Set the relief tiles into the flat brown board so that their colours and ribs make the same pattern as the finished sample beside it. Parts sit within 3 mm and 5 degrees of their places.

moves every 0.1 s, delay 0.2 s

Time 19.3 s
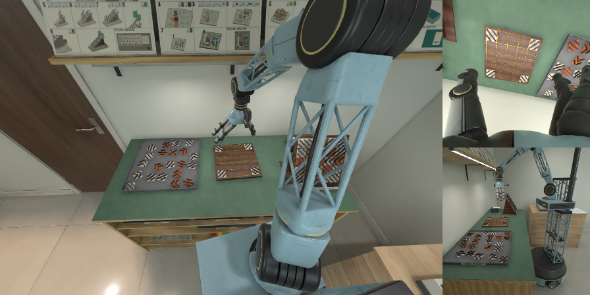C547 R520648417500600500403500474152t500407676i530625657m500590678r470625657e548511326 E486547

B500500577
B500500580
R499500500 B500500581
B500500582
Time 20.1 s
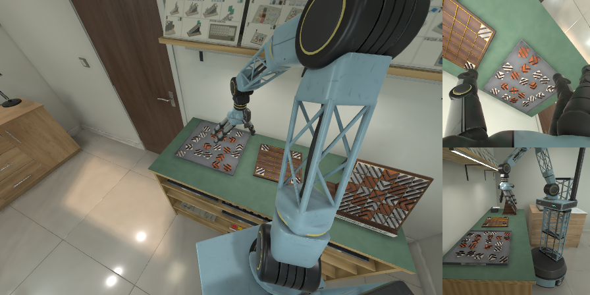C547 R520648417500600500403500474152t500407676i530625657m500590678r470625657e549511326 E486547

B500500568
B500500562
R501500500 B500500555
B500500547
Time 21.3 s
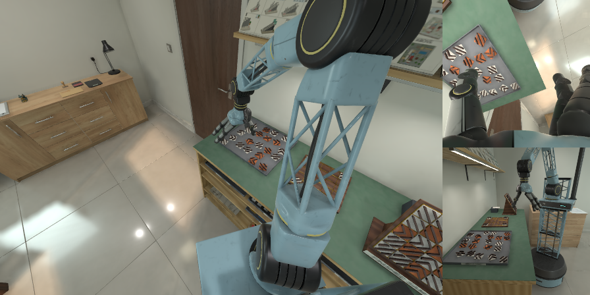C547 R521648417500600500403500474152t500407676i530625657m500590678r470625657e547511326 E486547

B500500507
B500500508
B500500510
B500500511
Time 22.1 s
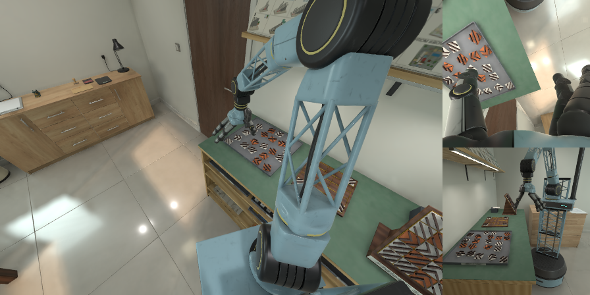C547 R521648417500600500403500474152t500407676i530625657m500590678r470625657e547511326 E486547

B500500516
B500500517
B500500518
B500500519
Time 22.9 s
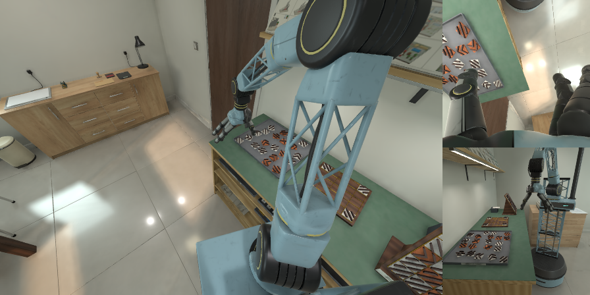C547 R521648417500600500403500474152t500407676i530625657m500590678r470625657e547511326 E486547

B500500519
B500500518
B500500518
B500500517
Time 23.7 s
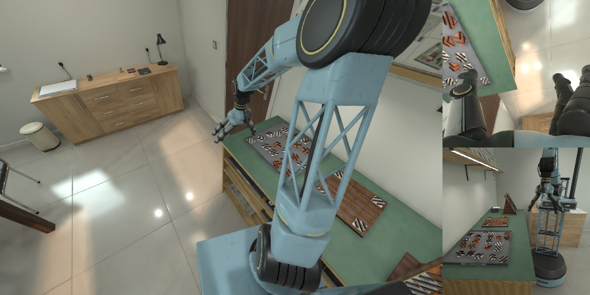C547 R521648417500600500403500474152t500407676i530625657m500590678r470625657e547511326 E486547

B500500512
B500500510
B500500509
B500500507
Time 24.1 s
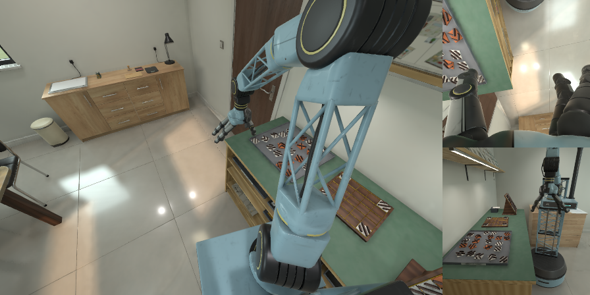C547 R521648417500600500403500474152t500407676i530625657m500590678r470625657e547511326 E486547

B500500506
B500500504
hold
hold
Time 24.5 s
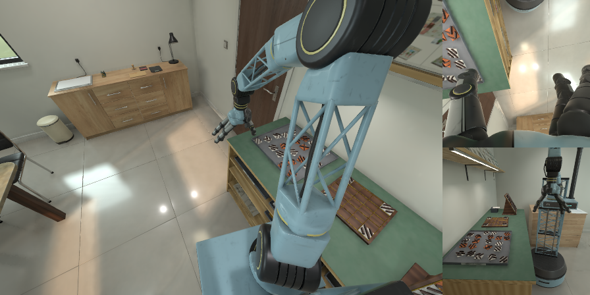C547 R521648417500600500403500474152t500407676i530625657m500590678r470625657e547511326 E486547

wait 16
E502500
E513502
E532505
E557509
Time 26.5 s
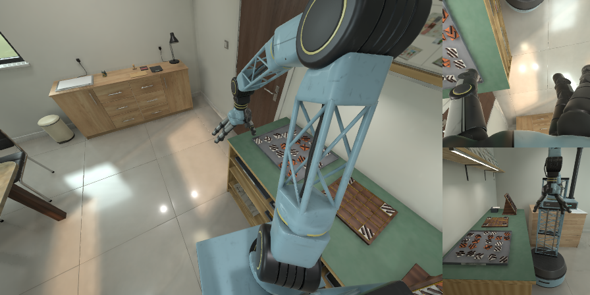C547 R521648417500600500403500474152t500407676i530625657m500590678r470625657e547511326 E486547

E583512
E609516
E631519
E651523
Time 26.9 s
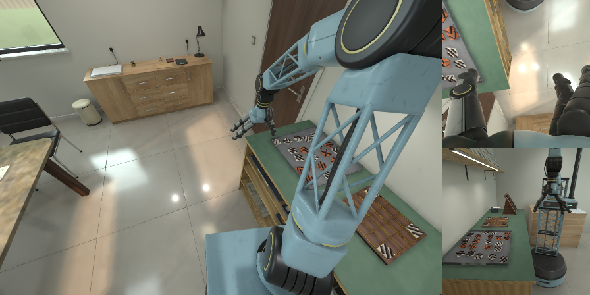C548 R554648411500600500400500492152t500407676i530625657m500590678r470625657e563510317 E496549

E667525
E679527
E686527
E689528
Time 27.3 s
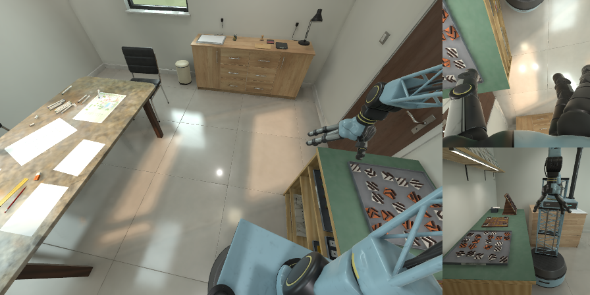C553 R642646354500600500412500548152t500407676i530625657m500590678r470625657e598509270 E529554

E687528
E681527
E670525
E655523
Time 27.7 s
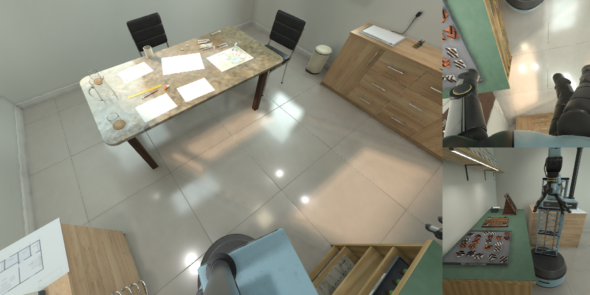C560 R685645223500600500471500596152t500407676i530625657m500590678r470625657e595507194 E574560

E636520
E614517
E589513
E561509
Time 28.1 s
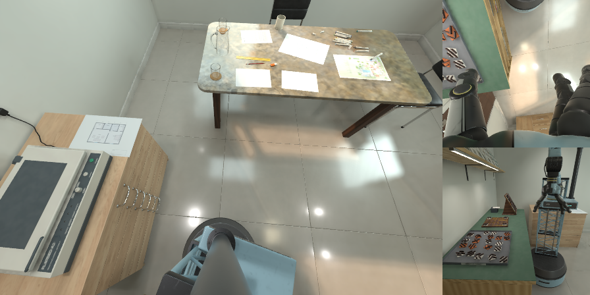C565 R635643113500600500537500593152t500407676i530625657m500590678r470625657e547506146 E613566

E535505
hold
hold
hold
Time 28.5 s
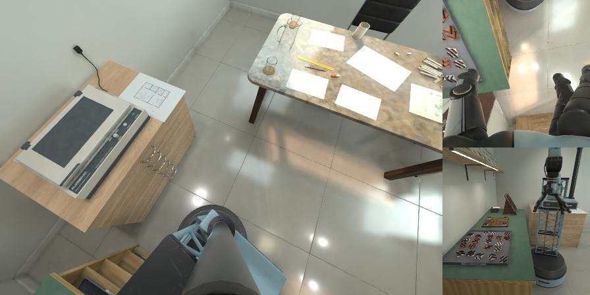C568 R589643078500600500564500577152t500407676i530625657m500590678r470625657e516506137 E631569

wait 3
E498500
E487498
E468495
E443491
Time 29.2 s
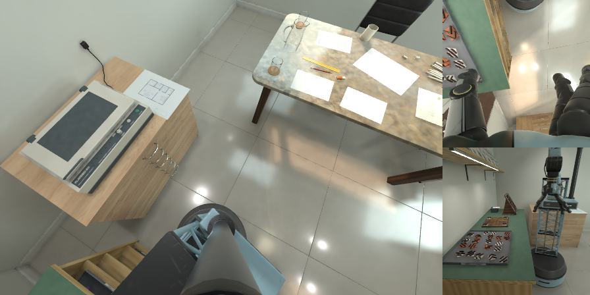C568 R587643076500600500565500576152t500407676i530625657m500590678r470625657e514506137 E632569

E416487
E391484
E368481
E349478
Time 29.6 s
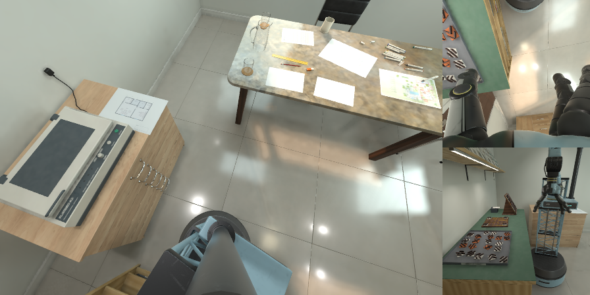C566 R622643100500600500546500589152t500407676i530625657m500590678r470625657e538506142 E618567

E333475
E321473
E314472
E311472
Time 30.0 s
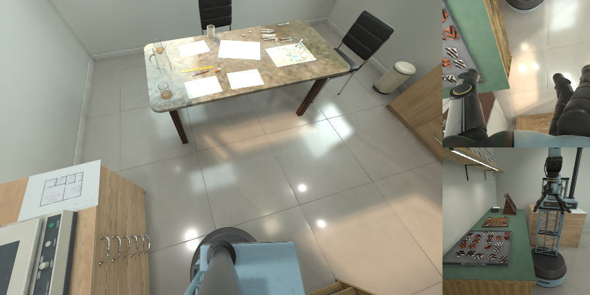C561 R680644195500600500486500599152t500407676i530625657m500590678r470625657e587507180 E583562

E313472
E319473
E330474
E345477
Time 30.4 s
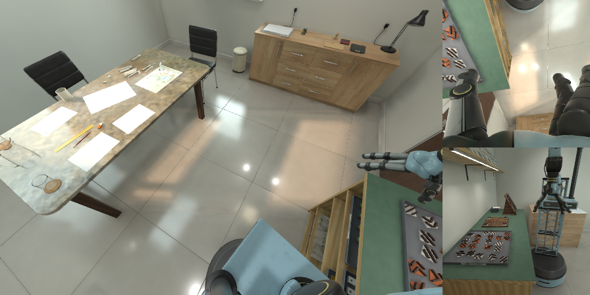C554 R658646332500600500420500560152t500407676i530625657m500590678r470625657e602508255 E538555

E364479
E386483
E411487
E439491
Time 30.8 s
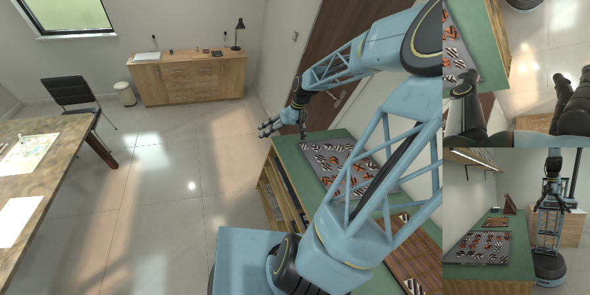C549 R569647406500600500400500501152t500407676i530625657m500590678r470625657e570510311 E501549

hold
hold
hold
hold
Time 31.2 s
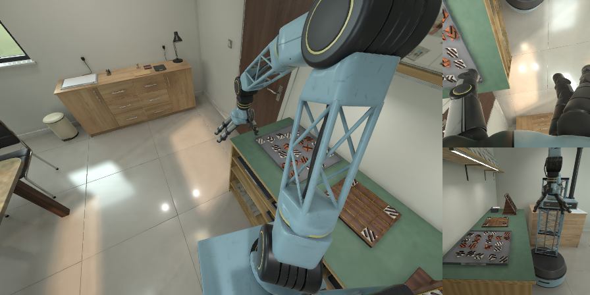C547 R523648417500600500403500475152t500407676i530625657m500590678r470625657e548511326 E486547

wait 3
B498500500
B489500500
B475500500
B459500500
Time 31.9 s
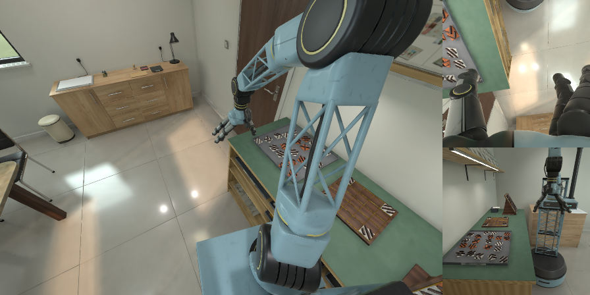C547 R521648417500600500403500474152t500407676i530625657m500590678r470625657e547511326 E486547

B448500500
B441500500
B441500500
B445500500
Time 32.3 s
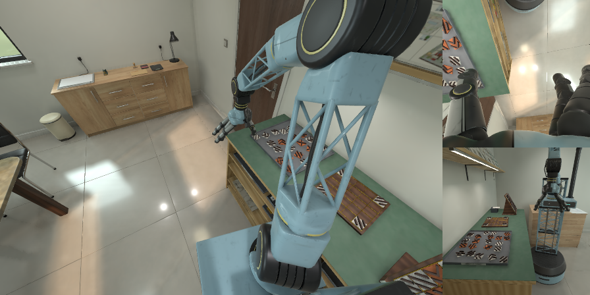C547 R521648417500600500403500474152t500407676i530625657m500590678r470625657e547511326 E486547

B456500500
B470500500
B486500501
B496500509
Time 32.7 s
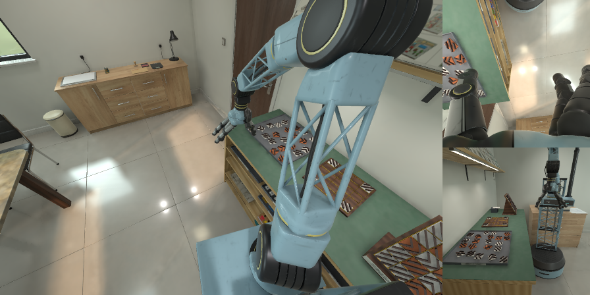C546 R521648417500600500403500474152t500407676i530625657m500590678r470625657e547511327 E486547

B500500524
R498500500 B500500542
B500500555
B500500563
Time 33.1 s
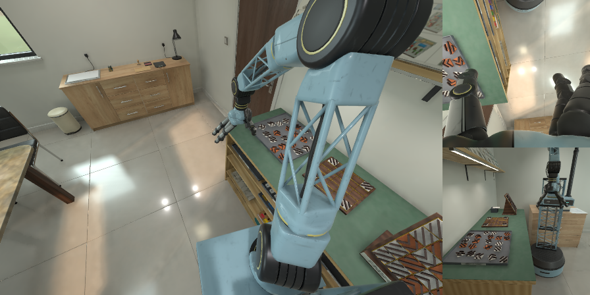C547 R521648417500600500403500474152t500407676i530625657m500590678r470625657e547511326 E486547

R499500500 B501500563
B501500558
B500500546
R502500500 B500500530
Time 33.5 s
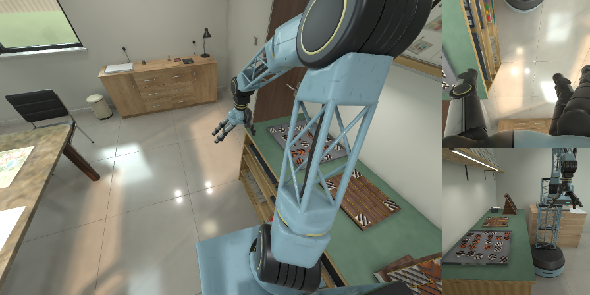C547 R521648417500600500403500474152t500407676i530625657m500590678r470625657e547511326 E486547

B501500513
R503500501 B506500502
B515500499
B526500499
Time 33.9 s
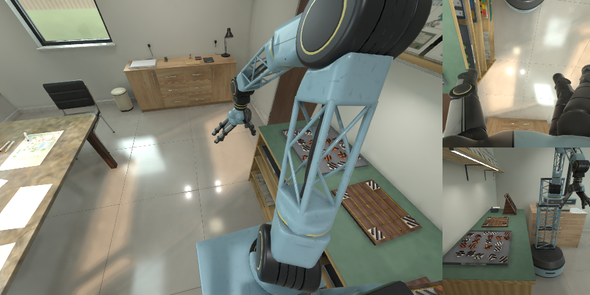C546 R521648417500600500403500474152t500407676i530625657m500590678r470625657e547511326 E486547

B535500500
B544500499
B552500499
B559500500
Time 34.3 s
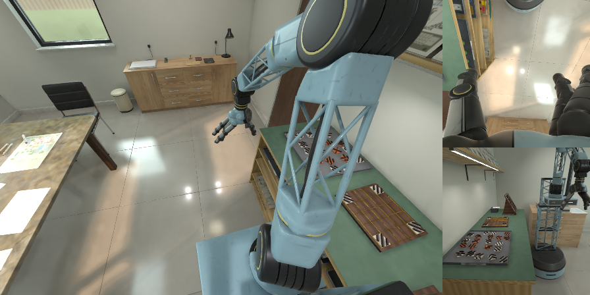C547 R521648417500600500403500474152t500407676i530625657m500590678r470625657e547511326 E486547

B565500500
B570500500
B573500500
B574500500
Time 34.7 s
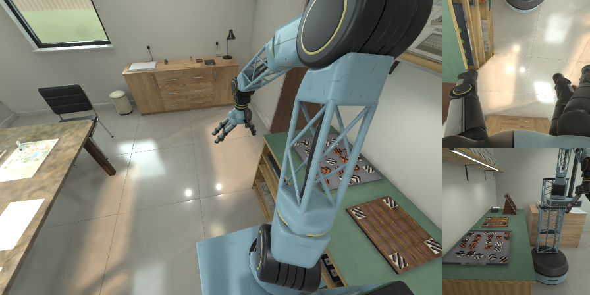C547 R521648417500600500403500474152t500407676i530625657m500590678r470625657e547511326 E486547

B574500499
B573500499
B570500500
B565500500
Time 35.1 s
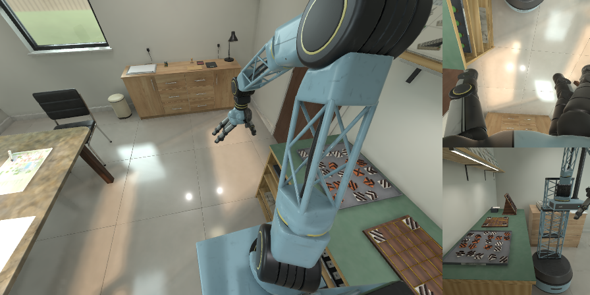C547 R521648417500600500403500474152t500407676i530625657m500590678r470625657e547511326 E486547

B560500500
B553500500
B545500500
B536500500
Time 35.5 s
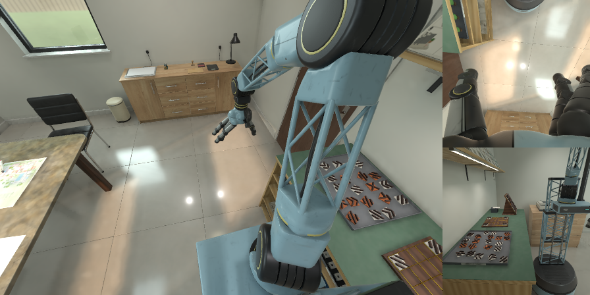C547 R521648417500600500403500474152t500407676i530625657m500590678r470625657e547511326 E486547

B527500500
B517500500
hold
B502500496
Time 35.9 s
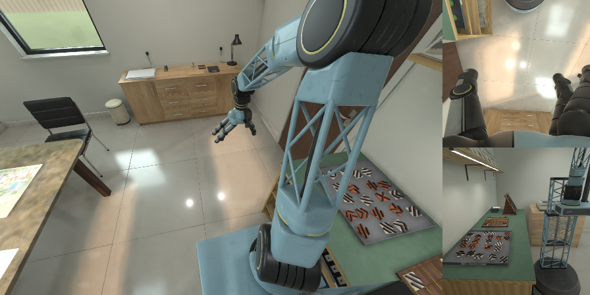C547 R521648417500600500403500474152t500407676i530625657m500590678r470625657e547511326 E486547

B500500491
B501500484
B501500477
R501500500 B502500470
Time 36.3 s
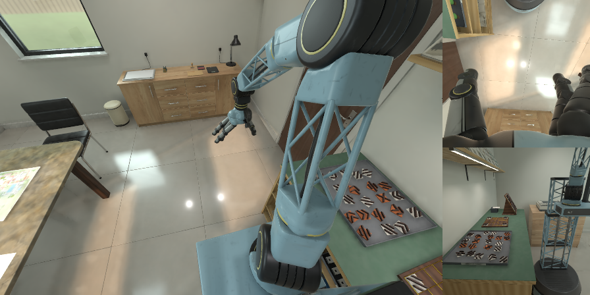C546 R521648417500600500403500474152t500407676i530625657m500590678r470625657e547511326 E486547

B503500464
R501500500 B503500458
R501500500 B503500453
B504500447
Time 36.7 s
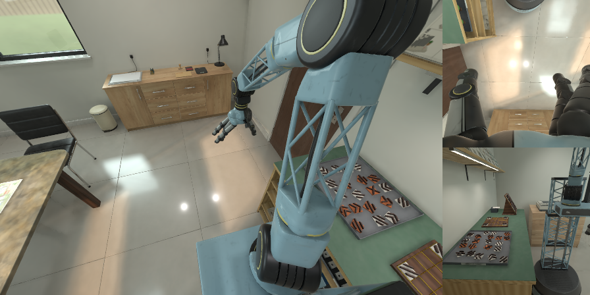C547 R521648417500600500403500474152t500407676i530625657m500590678r470625657e547511326 E486547

B505500442
B505500437
R501500500 B505500432
B506499428
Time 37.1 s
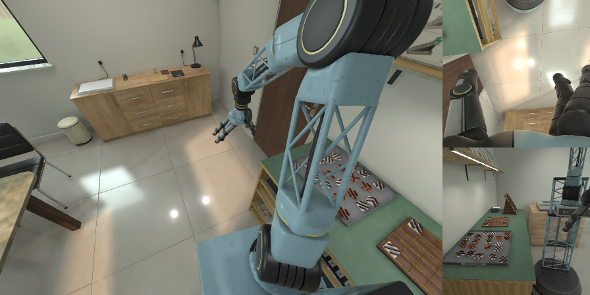C547 R521648417500600500403500474152t500407676i530625657m500590678r470625657e547511326 E486547

B506499425
B506499422
B506499420
B507499417
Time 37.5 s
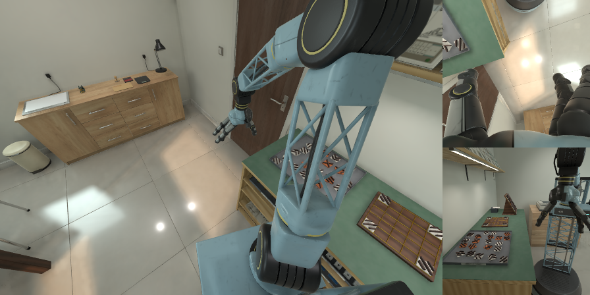C547 R522648417500600500403500474152t500407676i530625657m500590678r470625657e547511326 E486547

B507499416
B507499414
R501500500 B507499414
B507499414
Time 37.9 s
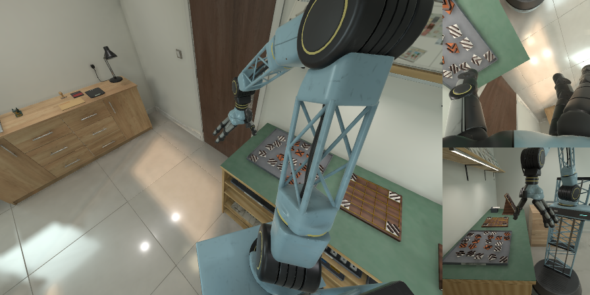C547 R522648417500600500403500474152t500407676i530625657m500590678r470625657e547511326 E486547

B506499415
B506499416
B506499417
B507499419
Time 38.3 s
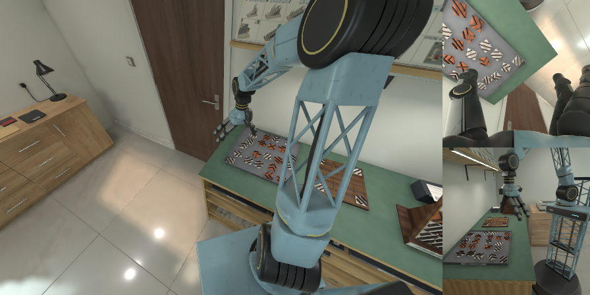C547 R522648417500600500403500474152t500407676i530625657m500590678r470625657e547511326 E486547

B506499422
B506499425
B505499429
B505499432
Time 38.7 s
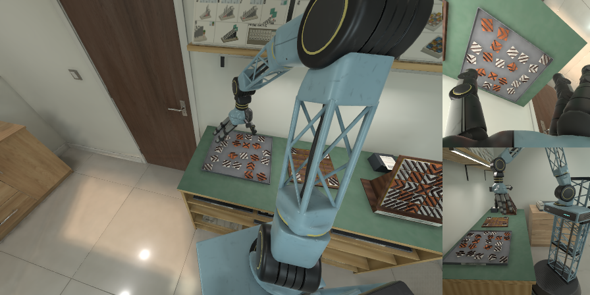C547 R522648417500600500403500474152t500407676i530625657m500590678r470625657e547511326 E486547

R499500500 B505499437
B505499441
B504499447
B503499452
